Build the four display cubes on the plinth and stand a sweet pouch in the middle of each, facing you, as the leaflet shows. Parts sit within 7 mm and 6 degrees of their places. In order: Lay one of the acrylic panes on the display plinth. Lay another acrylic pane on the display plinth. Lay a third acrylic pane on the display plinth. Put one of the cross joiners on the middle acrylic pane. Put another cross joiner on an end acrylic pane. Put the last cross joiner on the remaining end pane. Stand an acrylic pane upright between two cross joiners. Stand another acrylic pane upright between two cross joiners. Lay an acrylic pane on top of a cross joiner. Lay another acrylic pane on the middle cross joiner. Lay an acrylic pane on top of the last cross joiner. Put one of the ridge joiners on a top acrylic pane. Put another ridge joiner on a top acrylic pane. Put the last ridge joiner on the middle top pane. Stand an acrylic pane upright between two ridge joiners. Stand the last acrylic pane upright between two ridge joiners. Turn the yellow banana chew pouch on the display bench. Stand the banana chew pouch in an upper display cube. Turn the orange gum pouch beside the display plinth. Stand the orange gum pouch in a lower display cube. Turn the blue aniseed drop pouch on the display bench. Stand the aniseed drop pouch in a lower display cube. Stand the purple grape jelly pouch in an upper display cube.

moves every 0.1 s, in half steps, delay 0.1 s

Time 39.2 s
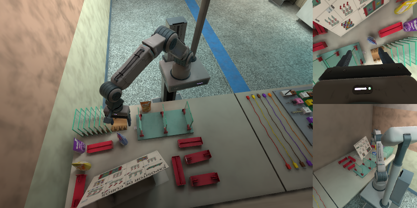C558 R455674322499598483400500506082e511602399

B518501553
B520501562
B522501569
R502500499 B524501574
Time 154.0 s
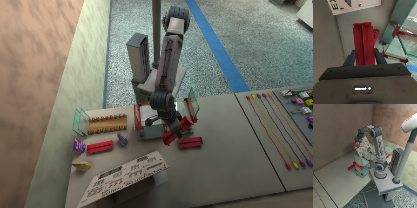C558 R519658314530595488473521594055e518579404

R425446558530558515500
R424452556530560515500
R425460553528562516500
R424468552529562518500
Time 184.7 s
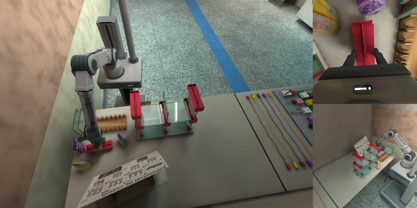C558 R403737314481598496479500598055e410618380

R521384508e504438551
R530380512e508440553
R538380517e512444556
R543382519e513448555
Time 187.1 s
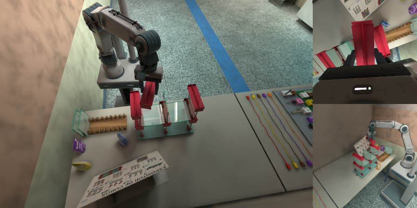C558 R495636352499598482400500510055e432587420

R578578531497468499500
R553584520497474499500
R526578508497484499500
R507560505500492500500
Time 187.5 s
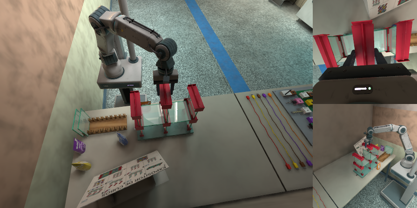C558 R509650357502598480401500490055e435589419

R499532503500496500500
R497512499
hold
hold
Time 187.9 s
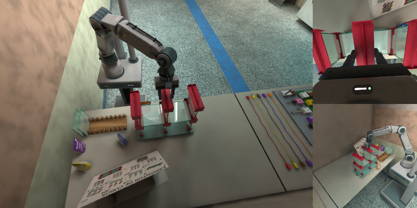C558 R510658358503598480401500485055e436589418

R500500500
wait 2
R500498500
hold
R499502503
R500504504
R499506503
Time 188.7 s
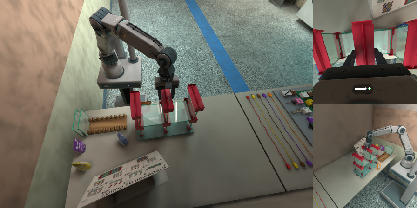C558 R511658358503598480401500486055e436589418

R500506500502498499500
R500508500
R498510501500500500500
R498512501
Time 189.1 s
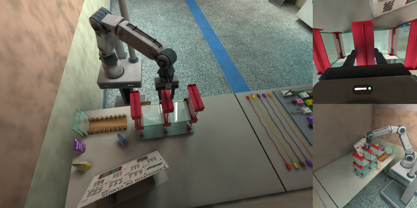C558 R511660358504598481401501485055e436589418

R500510500
R500510500
R500512500
R498512501
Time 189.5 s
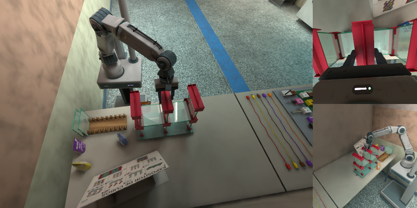C558 R511662358503598480401500485055e436589417

R498512501
R500510500
R500510500
R500510500
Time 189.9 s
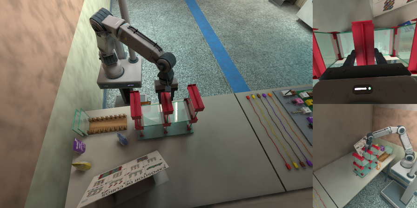C558 R510665358503598480401500485055e436590417

R500508500
hold
hold
R498500501500500500521
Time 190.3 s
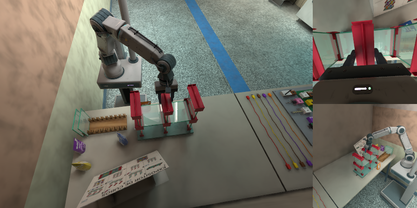C558 R511667358503598480401500485055e436590417

hold
hold
R500500500
R500494500
R500470500
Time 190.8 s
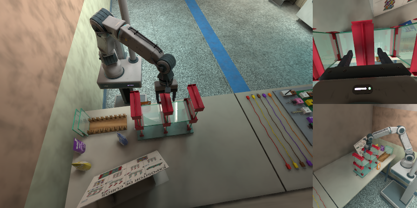C558 R510667358503598480401500485076e436590417

R498446501
R495432499
R484432493500500500460
R457442479500500500460
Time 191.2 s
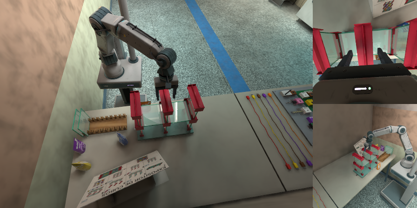C558 R510657358503598480401500485076e436589419

R429458465500500500460
R398474453500500500482
R384488447
R376498450
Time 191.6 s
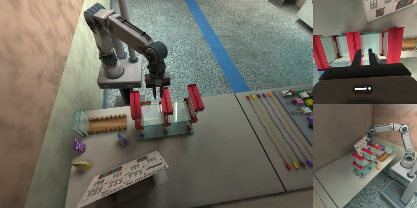C558 R497648352504598480401501485020e429586421

R373506454
R373512461
R371518466e454490516
R369522474
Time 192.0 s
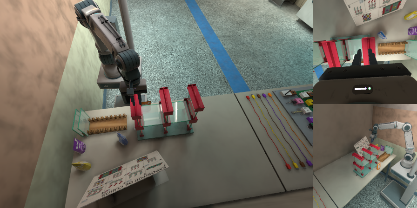C558 R471649342504598480401501485020e419582425

R370526479
R369528486
R369530491
R369534498
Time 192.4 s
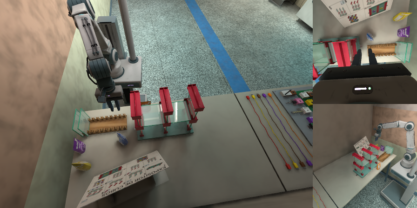C558 R441655337504598480401501485020e409580431

R370538504
R372540510
R374542514498500501500
R376546517496500500500
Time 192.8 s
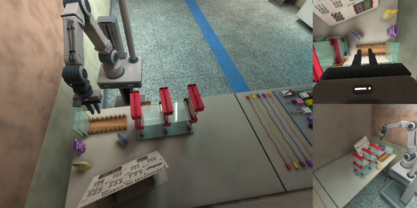C558 R417662337504598480401501485020e405580433

R378550520
R380554524496500500500
R383560526
R387568529497500502500
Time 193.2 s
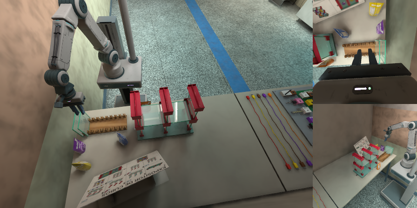C558 R391672341504597477401501485020e400580434

R394576529497500502500
R411588526
R433592520497500499500
R462582511
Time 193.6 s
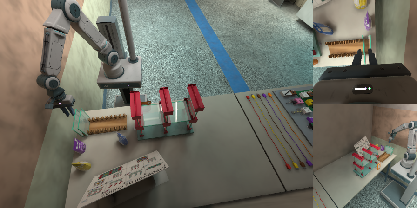C558 R368690347504597475401500485020e389583429

R484562505
R498534501
hold
R500500500
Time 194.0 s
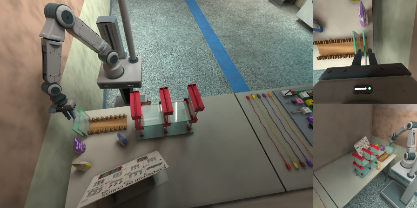C558 R365701348504597474401500485020e385586425

hold
hold
R500502500
R500514500
R498530501502502499500
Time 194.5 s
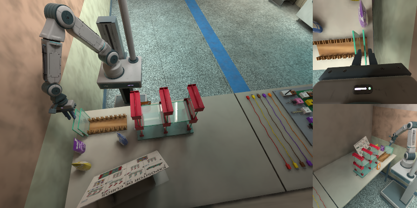C558 R365701348504597474401500485020e385586425

R498540501
R498542501
R501536502
R501526502
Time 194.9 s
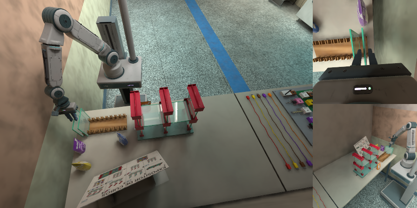C558 R364709348504597475401501486020e382588421

R500514500
hold
hold
R501500502500500500480
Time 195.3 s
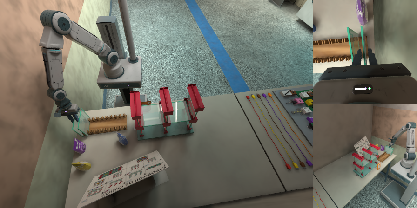C558 R364712348504597475401501486020e381590419

R503500501
hold
hold
hold
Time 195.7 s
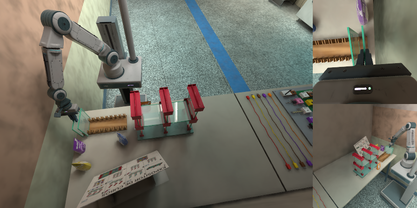C558 R365712349504597475401501486003e381590419

hold
R500474500e505490516
R500448500e515480530
R498432501500498504500e526476536
R499430498502496508500
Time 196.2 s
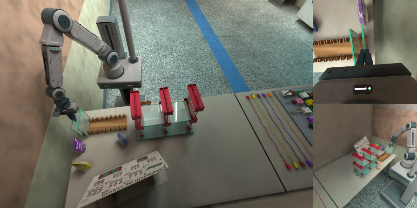C558 R365707349504597475401501486003e382588422

R490426494505486520500
R482420492510476533500
R482416492516464544500
R486414492522458545500
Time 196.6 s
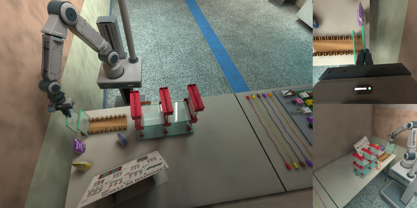C558 R362690348490597480405485473003e393582428

R496422498527454542500
R508436502529450538500
R522448506531448533500
R530456508533448529500
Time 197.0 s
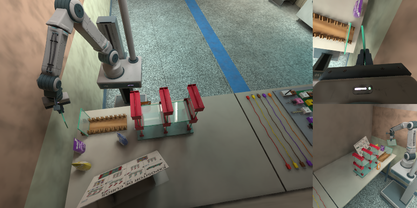C558 R362675347467594490428468438003e399581431

R537462511537448524500
R543466510538446522500
R552470509539446519500
R561472509538444517500
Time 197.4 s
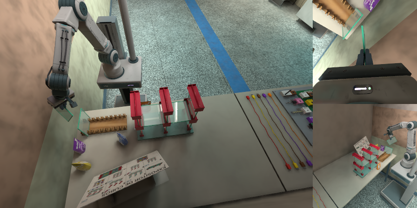C558 R370667349453588498463478410003e403580431

R569474506539444515500
R577474501539444515500
R588472500539444515500
R598472498536444514500
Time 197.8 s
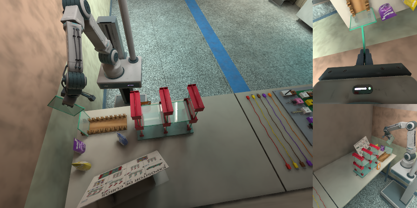C558 R383662351444583501499500400003e406580431

R609468501532444516500
R615464502530442520500
R618464508528442523500
R616464513525442527500
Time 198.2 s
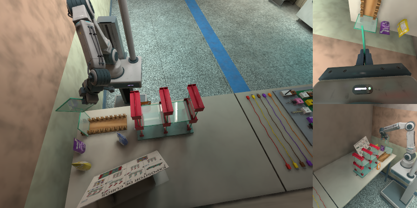C558 R405656351435576495537526411003e411580430

R612466518522442529500
R608468518519442533500
R600474520517444537500
R595478521513446539500
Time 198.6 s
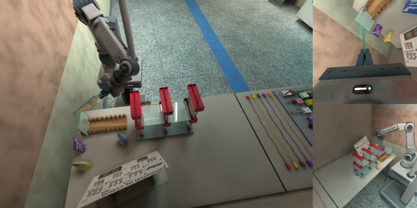C558 R431648354425561474563552442003e420581430

R591482521513448541500
R588486523511448542500
R583492523510448545500e528508488
R581496524508448546500
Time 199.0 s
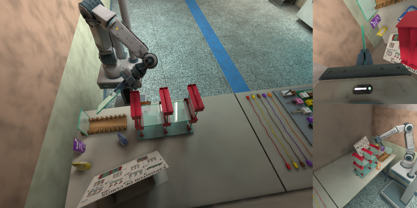C558 R448645358424544452562572469003e425582429

R579500524506450545500
R577506525503450545500
R577512525500448544500
R576518523497446543500
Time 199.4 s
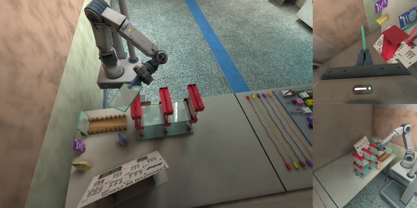C558 R466645364438521424538592494003e433584427

R574526519495444542500
R572532516495444540500
R559532510496448533500
R542530501496456525500
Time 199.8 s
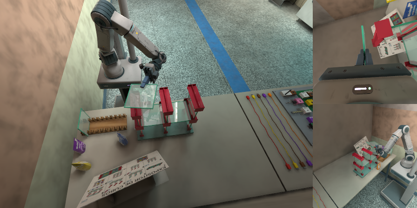C558 R480650368465505406513599500003e437586426

R522528490497470515500
R511526482500484507500
R503516485
R500506493
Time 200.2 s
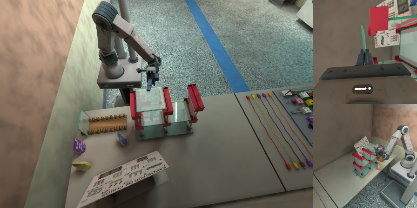C558 R486656367488500401500600500003e438587424

R500500500
hold
hold
R498500501497500499500
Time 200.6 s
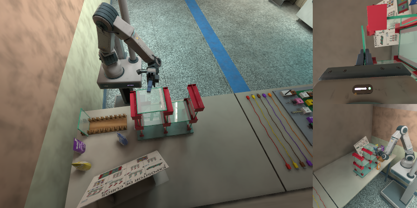C558 R487657366488501401500600501003e439587424

hold
hold
hold
R498500501500500500500
R499504503
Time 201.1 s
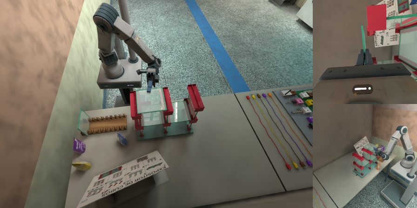C558 R486657366488500401500600500003e439588423

R499506503e499504491
R498508501e500506488
R499508498
R500510500
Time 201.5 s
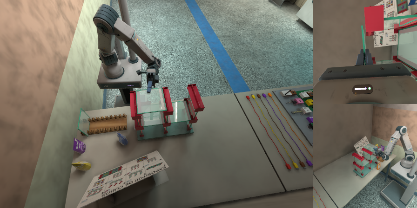C558 R486659366488500401500600500003e439589422

R501510502
R500512500
R500510500
R500512500
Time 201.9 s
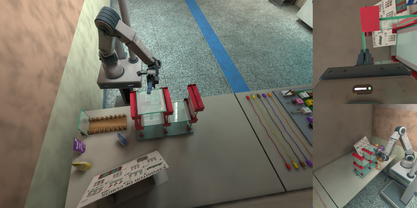C558 R486661366488500401500600500003e441590420

R500512500
hold
hold
R498500501500500500500
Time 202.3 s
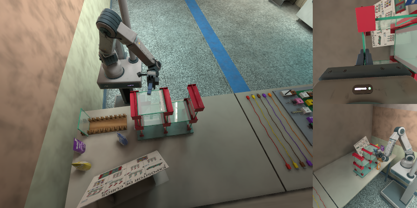C558 R486663366488500401500600500003e442591419

R497500499
hold
hold
R500500500500500500516
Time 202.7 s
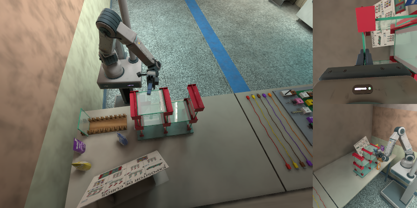C558 R486663366488500401500600500003e442591419

hold
hold
hold
R501500502
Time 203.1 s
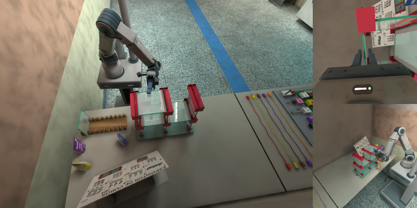C558 R486663366488500401500600500019e442591419

R499500522
R494500545
R490498559501502497500
R489498557501504490500e511488535
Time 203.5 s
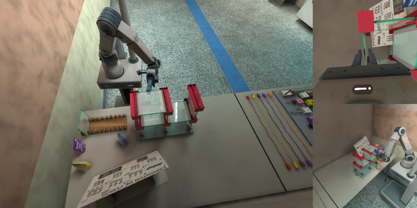C558 R485663374488500401501600500019e443590422

R483490542502514476500e505484536
R476478526500524461500e490482531
R460470514498532448500e476482526
R445468513495536440500
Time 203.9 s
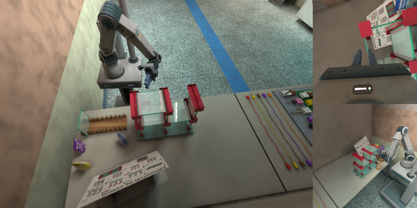C558 R481660380477504403521598499019e443588427

R435468512491538441500
R433472512487540443500
R434476506482542446500
R439480503479542445500
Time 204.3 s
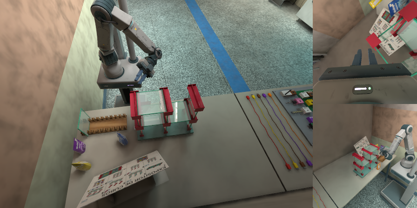C558 R468654382455512412557580482019e435583434

R439484499477544449500
R437486495473546451500
R435490492471546454500
R432492491469546455500
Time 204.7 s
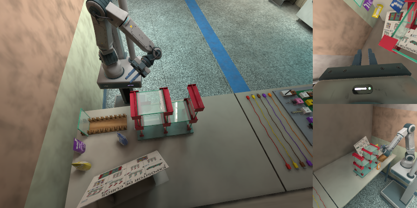C558 R454650382432519429570545445019e429580438

R427496490470548457500
R422498485470550460500
R418504478471552462500
R414508476473554462500
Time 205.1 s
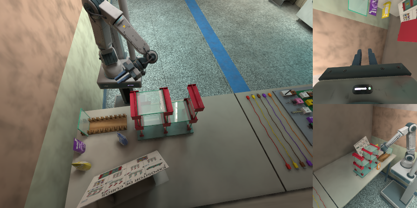C558 R440650379419527448557515419019e426579439

R408512473475556461500
R403516469478556462500
R400520463480556461500
R396524461482556462500
